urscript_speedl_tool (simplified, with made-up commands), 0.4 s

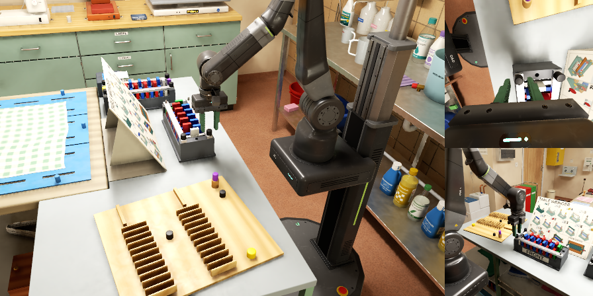R -27 666 1091, 0 100 0, -94 0 -33, 36. Base. Camera 1630, 2 57 82, 100 -3 0

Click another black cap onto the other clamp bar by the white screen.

speedl(in_tool([-0.001, 0.001, 0.037, 0.00, 0.00, 0.00]), a=5)
rq_move(172)
set_base([0.000, 0.000, 0.000])
